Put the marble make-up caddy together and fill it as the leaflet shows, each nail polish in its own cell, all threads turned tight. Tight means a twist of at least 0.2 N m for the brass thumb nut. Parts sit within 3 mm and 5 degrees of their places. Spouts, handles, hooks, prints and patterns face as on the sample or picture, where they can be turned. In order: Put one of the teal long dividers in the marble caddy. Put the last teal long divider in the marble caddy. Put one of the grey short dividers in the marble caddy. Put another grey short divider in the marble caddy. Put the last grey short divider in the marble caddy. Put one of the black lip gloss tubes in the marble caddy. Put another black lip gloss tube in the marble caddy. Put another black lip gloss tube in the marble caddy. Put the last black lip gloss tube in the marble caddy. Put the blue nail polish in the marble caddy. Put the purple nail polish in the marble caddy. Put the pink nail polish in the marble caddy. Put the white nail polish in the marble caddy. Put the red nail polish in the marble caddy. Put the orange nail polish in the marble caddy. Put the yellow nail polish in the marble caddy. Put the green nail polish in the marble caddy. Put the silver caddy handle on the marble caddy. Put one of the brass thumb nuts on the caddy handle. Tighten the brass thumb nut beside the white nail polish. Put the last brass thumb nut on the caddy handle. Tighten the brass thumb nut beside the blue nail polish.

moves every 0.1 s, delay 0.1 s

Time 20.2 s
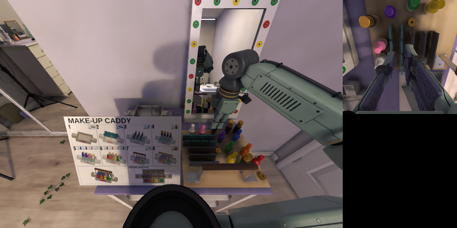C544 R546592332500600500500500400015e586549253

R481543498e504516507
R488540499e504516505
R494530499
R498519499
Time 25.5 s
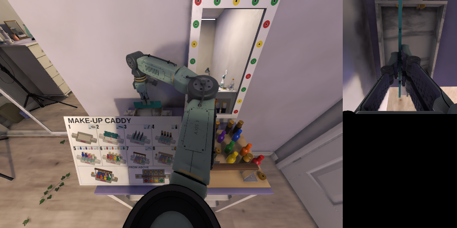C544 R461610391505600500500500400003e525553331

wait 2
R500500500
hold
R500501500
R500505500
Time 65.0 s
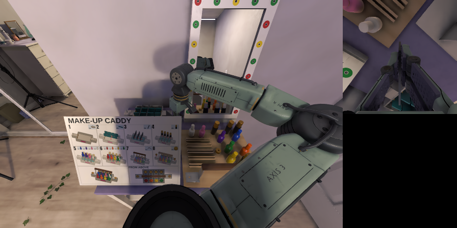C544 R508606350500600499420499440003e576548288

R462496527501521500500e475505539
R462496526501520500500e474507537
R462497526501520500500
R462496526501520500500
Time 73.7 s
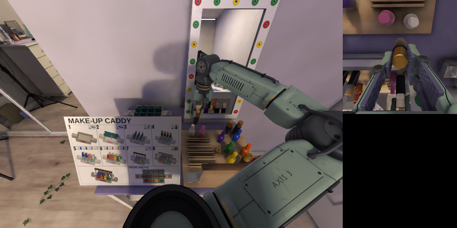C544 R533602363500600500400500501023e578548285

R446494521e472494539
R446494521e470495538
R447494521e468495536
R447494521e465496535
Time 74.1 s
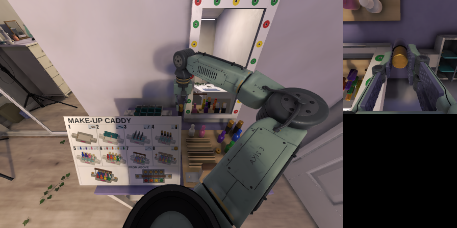C544 R510600372500600500400500501023e566545301

R447494521e462497534
R448494521e460498532
R447493521e458499530
R447494521e455500528
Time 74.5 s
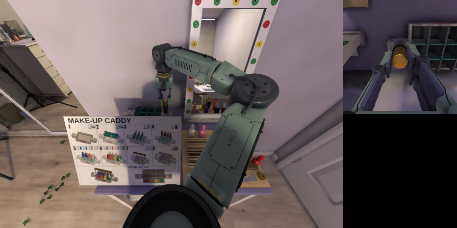C544 R488597380500600500400500501023e550544315

R446494521e452500526
R447494521e451502523
R447494521e447503521
R448495521e445505518
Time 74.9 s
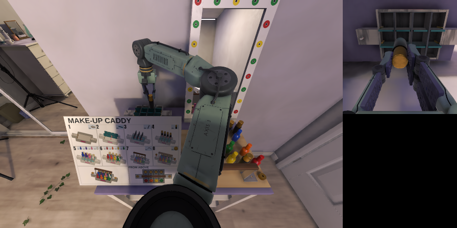C544 R467595389500600500400500501023e531544326

R453497519e448505513
R465501514e460506509
R480508508e479506505
R494510504
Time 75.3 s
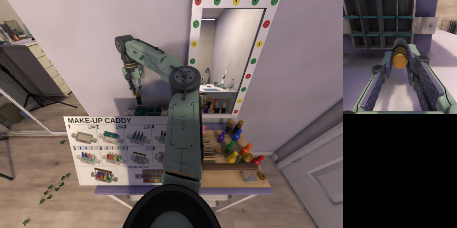C544 R447593396500600499400500501023e509546332

hold
hold
R500500500
hold
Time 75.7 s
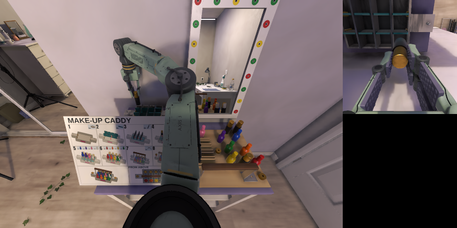C544 R446596397500600500400500501023e508548332

Re500497499
Re498490497
Re496484495
Re495483494
hold
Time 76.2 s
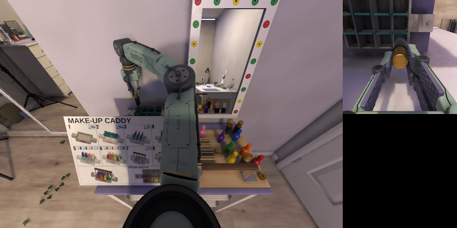C544 R446596397500600500400500501023e507544331

hold
hold
R500505500499500499500
R499512500
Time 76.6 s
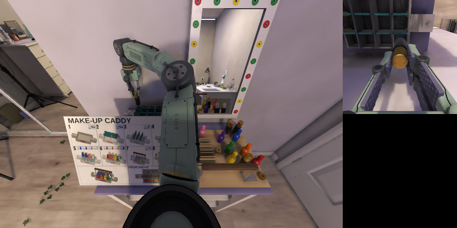C544 R446596397500600500400500501023e506542330

R499521500e502515507
R500527500e506517507
R501529500e506515506
R501524501e504509503
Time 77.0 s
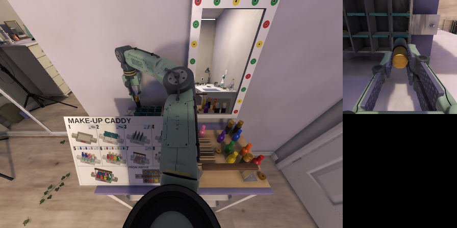C544 R445605397501600499400501501023e507547332

R500517500
R500511500
hold
R500501500
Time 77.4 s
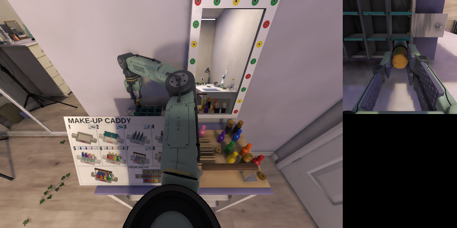C544 R445612397501600499400501501023e509550333

hold
hold
R500501500500500499510
hold
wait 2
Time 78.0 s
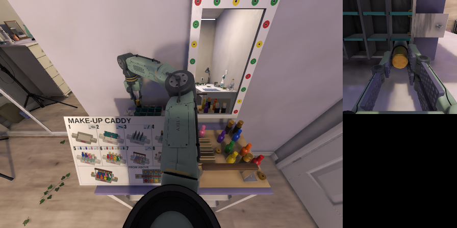C544 R446612397502600499400502501028e508550333

hold
hold
R500496500
R500490500
R501479499
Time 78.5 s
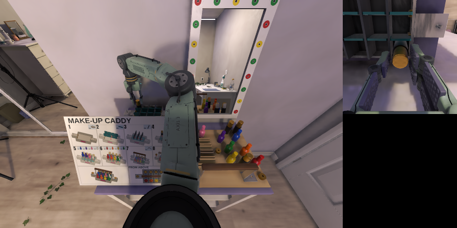C544 R446611397502600499400502501033e508550333

R504466498500501501500
R515462494500504501500
R531471487500509500500
R545485482499513500500e549496489
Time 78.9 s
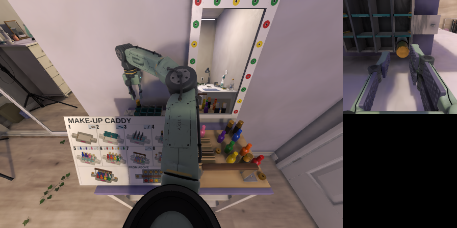C544 R448600396501600500400501503033e510545331

R552494479500515500500e558504487
R555502478500515500500e558503482
R554504477499515500500e554500477
R554504477499515500500e552508477
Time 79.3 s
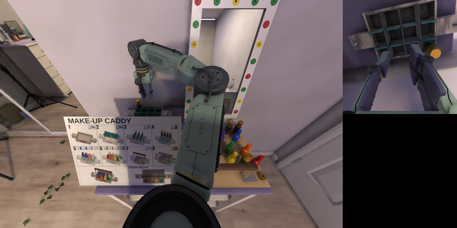C544 R467596388501600500402501522033e532544325

R554504477499516500500
R553505478499516500500
R554504478499516500500
R554504478499515500500e539500465
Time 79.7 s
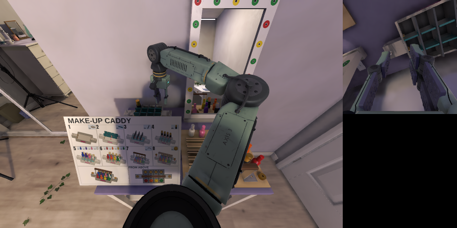C544 R489597379500600500409500542033e552546315

R554504479499515500500e535498463
R555504480499515500500e533498461
R556504481500515500500e530500461
R554504482500515500500e526501463
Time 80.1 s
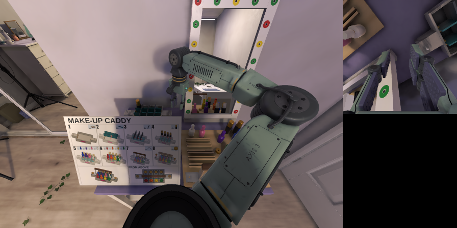C544 R511599371500600500421500561033e567546300

R555504483499516500500e523502463
R555504484499515500500e519502465
R555504484500515499500e517502465
R556504485500515499500e515503467
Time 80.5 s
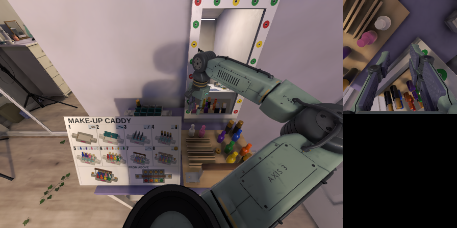C544 R534600364499600500436500576033e577546285

R556503486500515500500e512502470
R556504487500515500500
R557504487500516499500
R553503488500515499500e506502479
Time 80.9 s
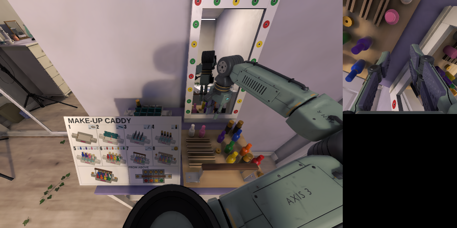C544 R557602358499600500453500588033e583548271

R551503489499514500500e505503482
R542502491500511500500e503501488
R528502494500507499500
R514501497500504499500
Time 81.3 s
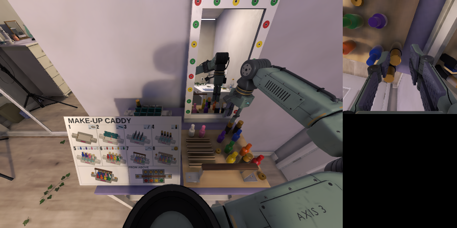C544 R577603354499600500471500596033e585550264

hold
R501500500
R500500500
hold
R500502500
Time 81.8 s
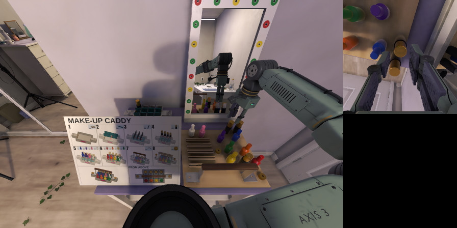C544 R581603353500600500475500597033e585550263

R500507500
R499513500
R500519500
R500520500
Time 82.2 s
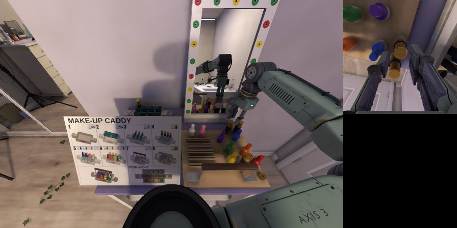C544 R581606353500600500475500597033e586551263

R500517500
R500510500
hold
R500501500
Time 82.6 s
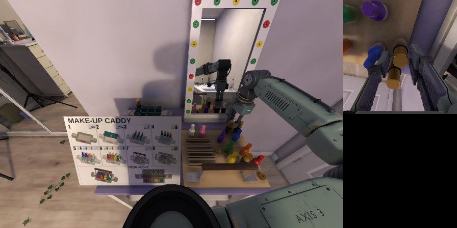C544 R581613353500600500475500597033e587555263

hold
hold
R500500500500500500485
hold
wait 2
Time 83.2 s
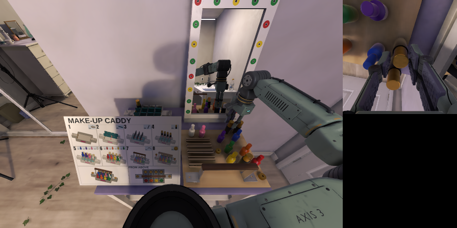C544 R581613353500600500475500597029e587555263

hold
hold
R500496500
R500491500
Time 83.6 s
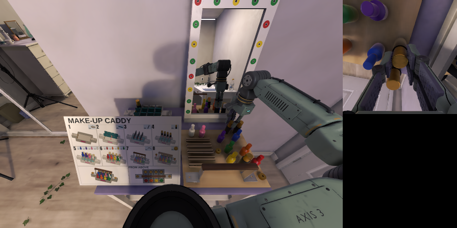C544 R581613353500600500475500597023e587555263

R497480501e496487501
R491468502e494481503
R478464505e492479507
R462471508e491482514
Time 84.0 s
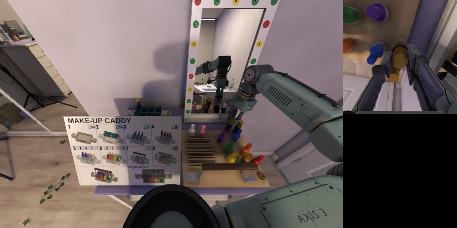C544 R579606353500600500475500597023e586550263

R450484511e491487518
R445493512e491490521
R444498513e491494524
R443499513e494507529
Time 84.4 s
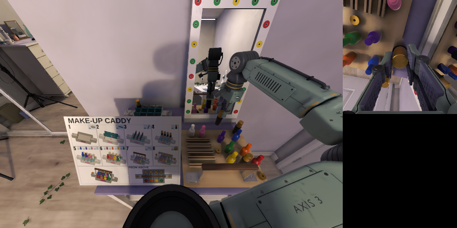C544 R562597357500600500475500597023e582544269

R444499514e493510532
R445500514e488504534
R445499515e483496534
R445499516e480495534
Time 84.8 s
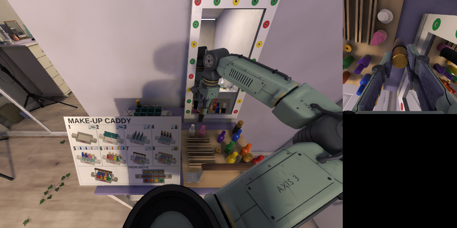C544 R538597362500600500475500597023e578546282

R446499518e477494535
R446500520e474496537
R447499521e472497537
R447499522e469501538
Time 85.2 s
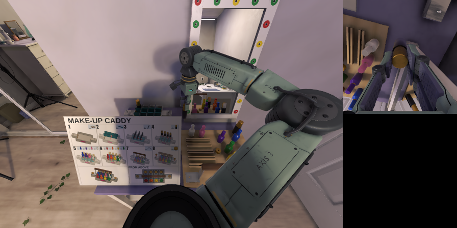C544 R516597369500600499475501597023e569543296

R448499523e468511540
R448499524e466514539
R449500524e462508535
R448499525e457502532
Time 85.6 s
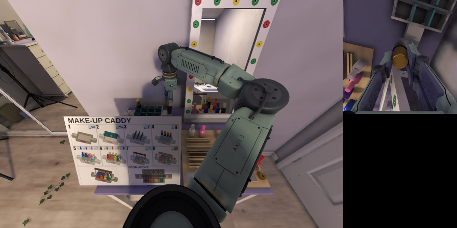C544 R495596378500600499475501597023e555546313

R449499524e455500528
R449499525
R450499524
R454500522
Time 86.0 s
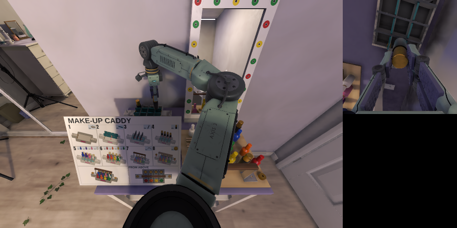C544 R473596388500600499475501597023e536547325

R464499518
R475499513
R488500507
R496500503
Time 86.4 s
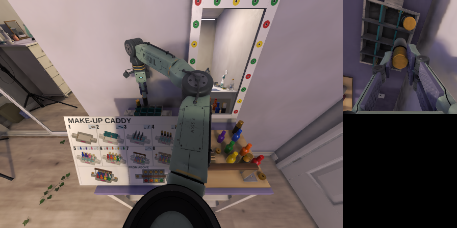C544 R458596396500600499475501597023e519550331

hold
R500500500
Re500496499
hold
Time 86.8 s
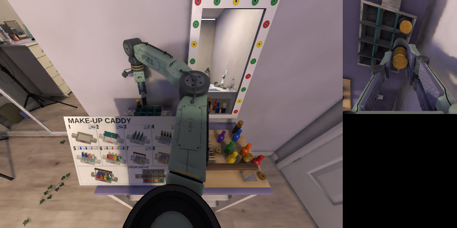C544 R457596396500600500475500597023e518550332

hold
hold
R500505500
R500512500500500499500
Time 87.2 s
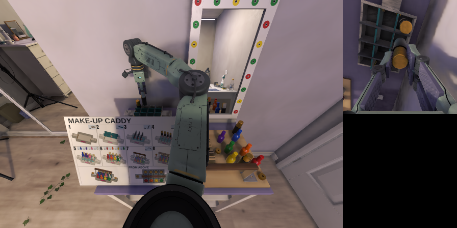C544 R457596396500600500475500597023e518549331

R501521500
R500527500
R501527500
R500523500
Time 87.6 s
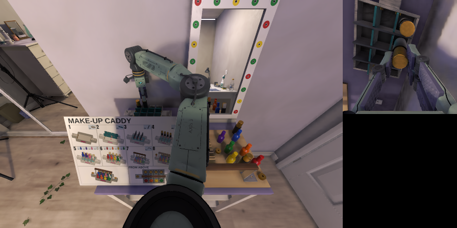C544 R457605396501600500475501597023e519553332

R500517500
R500511500e500502501
R500505500
hold
